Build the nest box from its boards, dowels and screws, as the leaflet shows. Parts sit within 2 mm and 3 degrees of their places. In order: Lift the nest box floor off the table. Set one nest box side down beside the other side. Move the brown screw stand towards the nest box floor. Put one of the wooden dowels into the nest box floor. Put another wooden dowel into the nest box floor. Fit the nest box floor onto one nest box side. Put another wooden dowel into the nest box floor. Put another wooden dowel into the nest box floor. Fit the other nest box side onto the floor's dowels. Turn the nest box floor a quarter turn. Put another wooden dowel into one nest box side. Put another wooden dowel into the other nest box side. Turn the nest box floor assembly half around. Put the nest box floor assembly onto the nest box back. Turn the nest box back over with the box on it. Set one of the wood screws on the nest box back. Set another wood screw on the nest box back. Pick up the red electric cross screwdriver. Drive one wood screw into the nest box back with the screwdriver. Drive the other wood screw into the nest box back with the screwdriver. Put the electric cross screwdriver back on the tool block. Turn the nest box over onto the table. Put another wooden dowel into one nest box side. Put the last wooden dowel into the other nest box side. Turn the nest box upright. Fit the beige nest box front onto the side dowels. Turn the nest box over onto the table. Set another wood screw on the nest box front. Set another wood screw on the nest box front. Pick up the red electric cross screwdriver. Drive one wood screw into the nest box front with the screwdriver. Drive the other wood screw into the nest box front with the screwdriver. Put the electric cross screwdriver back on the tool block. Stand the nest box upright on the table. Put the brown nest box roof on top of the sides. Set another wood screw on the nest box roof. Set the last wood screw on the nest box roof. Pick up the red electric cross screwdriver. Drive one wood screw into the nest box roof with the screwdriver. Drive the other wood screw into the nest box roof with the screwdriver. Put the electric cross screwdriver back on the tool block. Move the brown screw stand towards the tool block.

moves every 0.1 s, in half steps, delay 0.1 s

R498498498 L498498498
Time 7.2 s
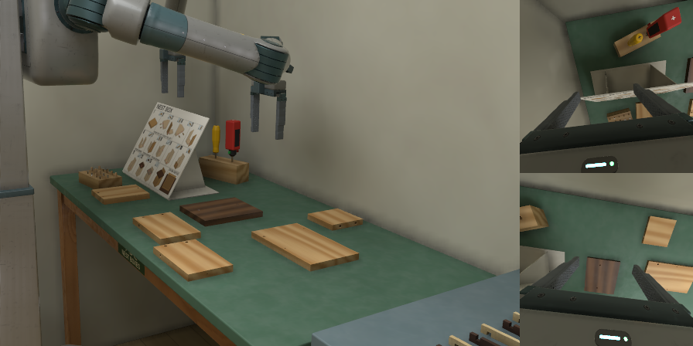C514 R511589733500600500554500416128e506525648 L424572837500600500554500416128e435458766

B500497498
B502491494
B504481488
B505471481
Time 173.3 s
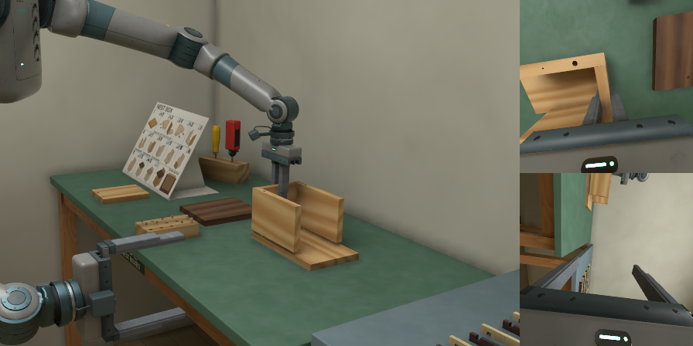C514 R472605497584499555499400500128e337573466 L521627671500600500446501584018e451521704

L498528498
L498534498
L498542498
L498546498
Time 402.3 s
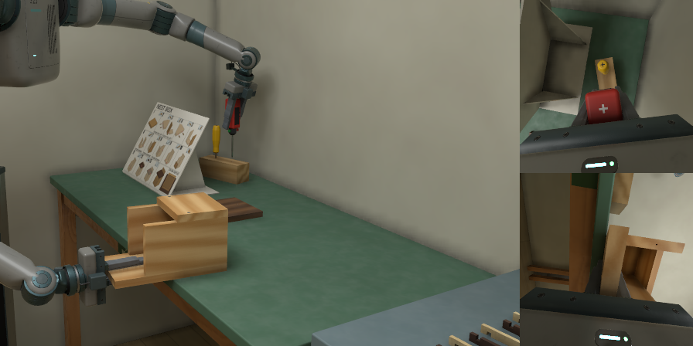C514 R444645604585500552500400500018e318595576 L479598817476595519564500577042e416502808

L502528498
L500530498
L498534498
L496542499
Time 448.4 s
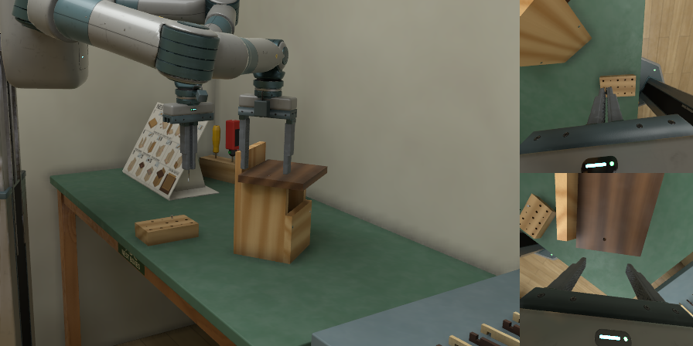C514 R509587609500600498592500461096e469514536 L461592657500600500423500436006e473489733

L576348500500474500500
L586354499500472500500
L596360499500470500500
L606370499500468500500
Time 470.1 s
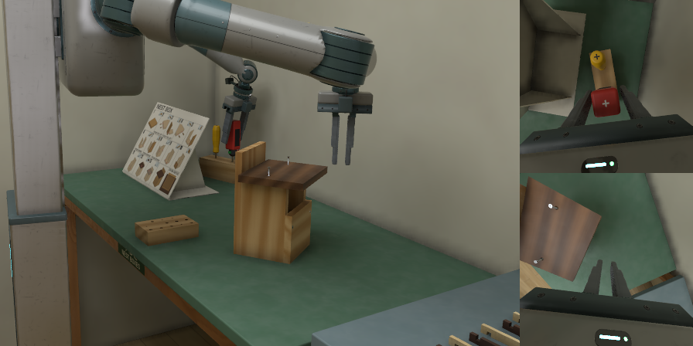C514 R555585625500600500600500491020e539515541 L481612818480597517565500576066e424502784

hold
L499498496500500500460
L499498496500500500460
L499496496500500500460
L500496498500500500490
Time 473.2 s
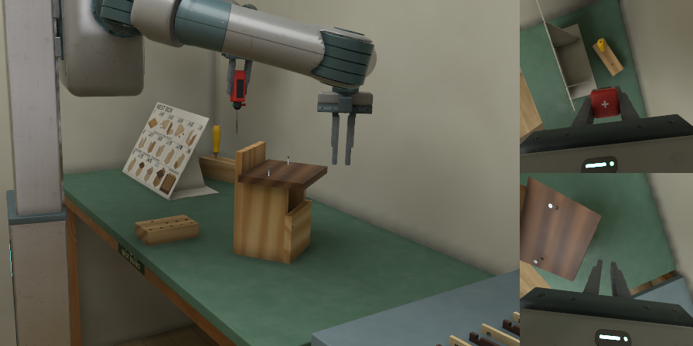C514 R555585625500600500600500491020e539515541 L487561785491598515593504536042e410477787

L524434339491548498500e542460485
L525438337491548498500
L525442335493548497500
L525444335495548497500
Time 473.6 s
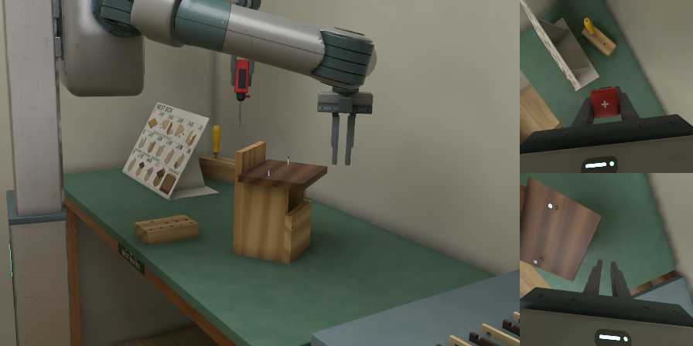C514 R555585625500600500600500491020e539515541 L491551760496599513600503509042e416471784

L524448333495548497500e579458468
L524452333495548495500e587456460
L526454332495548495500e594452453
L526456330495548495500
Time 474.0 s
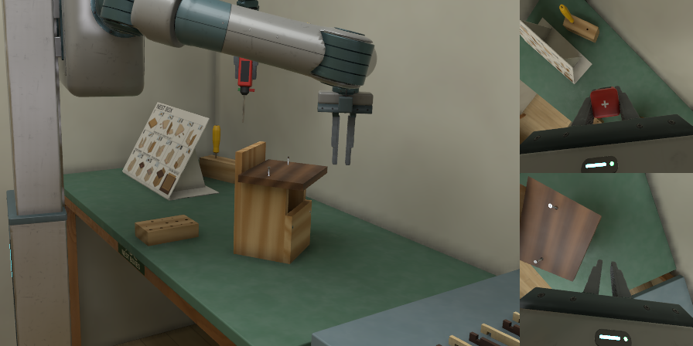C514 R555585625500600500600500491020e539515541 L495544737501599512599501486042e425466781

L526460330495548497500
L525464328497548497500
L525466328499548496500e613460420
L525470328499548494500e613460409
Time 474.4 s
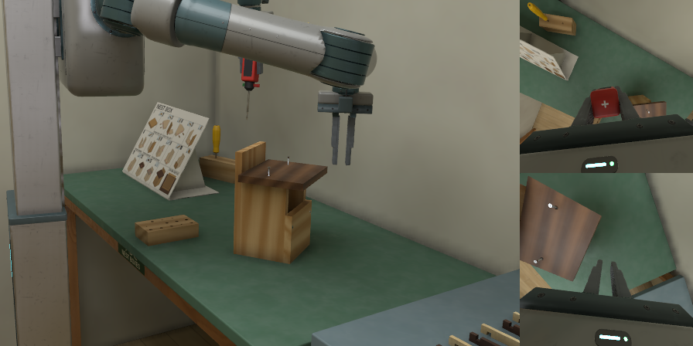C514 R555585625500600500600500491020e539515541 L499538711506599510592499460042e441459772

L525472328499550494500e611462400
L524476329501550494500e609468392
L524478329501550494500e605476384
L524482329503550493500e602482377
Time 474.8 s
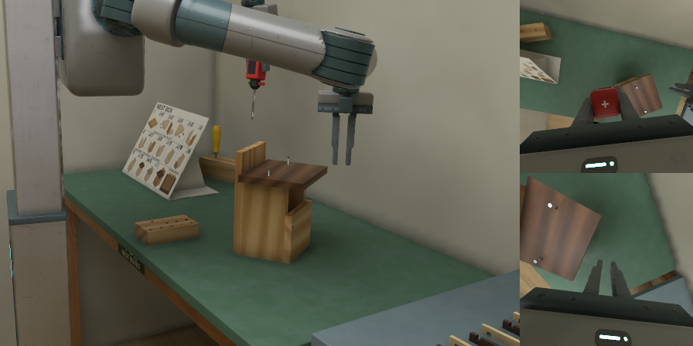C514 R555585625500600500600500491020e539515541 L504534684512599509577496437042e458452756

L524486329503552493500e597486372
L524494331503554493500e589492368
L524502331505556493500e584500363
L524514333504556491500e578510360
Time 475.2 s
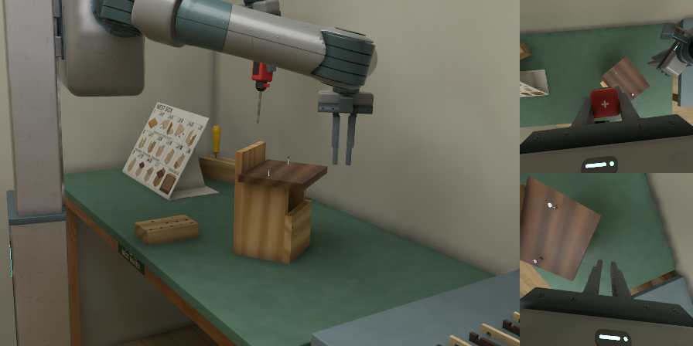C514 R556585625500600500600500491020e539515541 L508533657517598507556496417042e475448735

L524528339506558490500e571522359
L520548358508558490500e563534376
L517564384508556490500e552546394
L510572424506544490500e539550428
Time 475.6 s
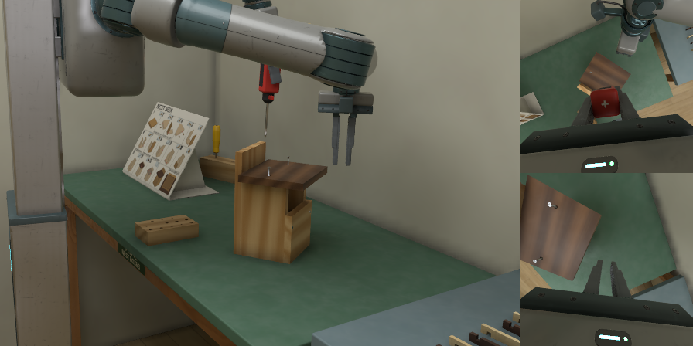C514 R556585624500600500600500491020e539515541 L513540629524597504523499403042e489452708

L505570458503530493500e528546459
L500548484501516496500e516532482
hold
hold
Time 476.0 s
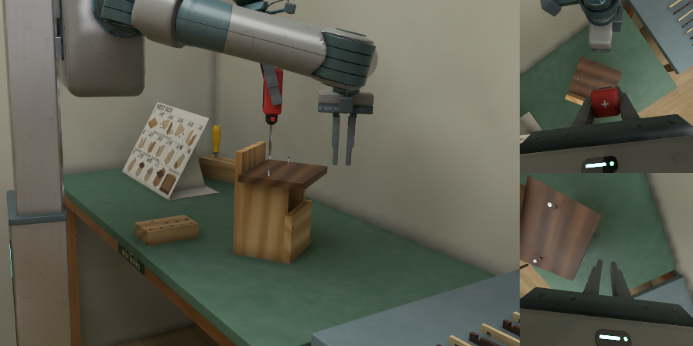C514 R556585625500600500600500491020e539515542 L514549624527596503510500400042e492457702

hold
L496498501
hold
hold
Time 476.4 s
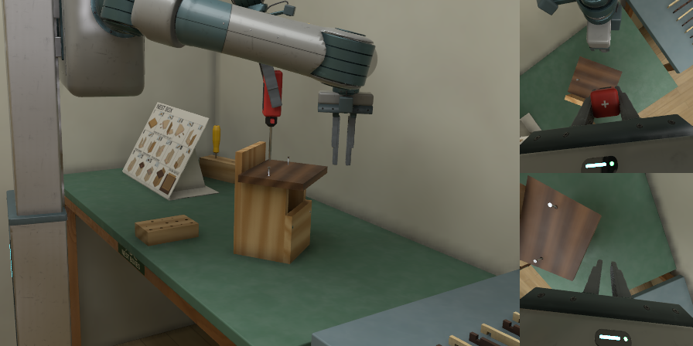C514 R556585625500600500600500491020e539515541 L514549623527596503509500400042e492457702

hold
L495498505
L495498507
hold
hold
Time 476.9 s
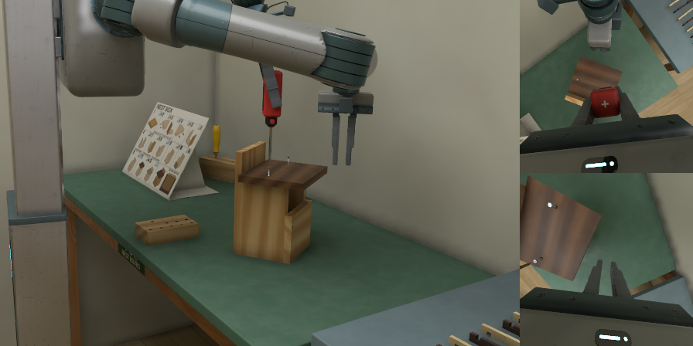C514 R556585625500600500600500491020e539515541 L514550624527596503510500400042e492458703

hold
hold
L494506499
L493514497
L493520495
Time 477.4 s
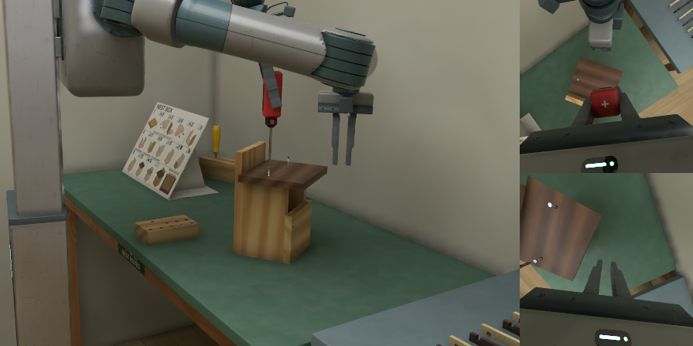C514 R556585625500600500600500491020e539515541 L514551624527596503510500400042e492458702

L493518497
L496516499
L496514501
L496518501
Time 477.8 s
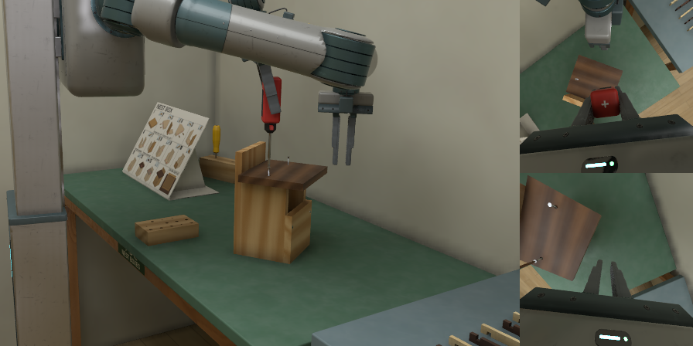C514 R555585625500600500600500491020e539515541 L513553624528596503510500400042e493460701

L496522501
L497522503
L497520503
hold
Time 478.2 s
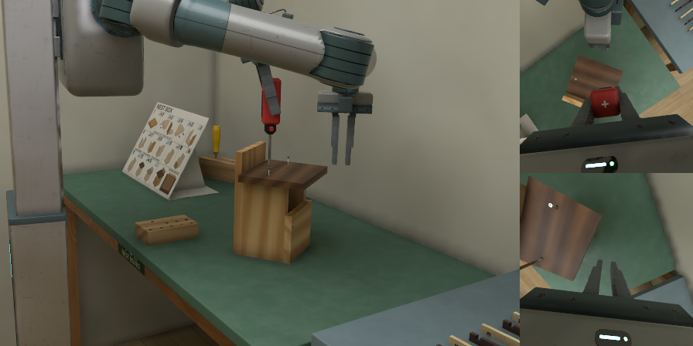C514 R555585625500600500600500491020e539515541 L513554624528596503510500400042e493461701

hold
hold
L496522501
L496526501
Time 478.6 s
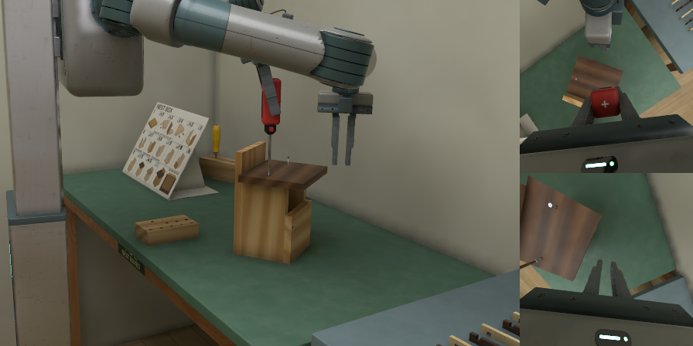C514 R555585625500600500600500491020e539515542 L513554624528596503510500401042e493461701

hold
L496526501498502502500
hold
L496526501
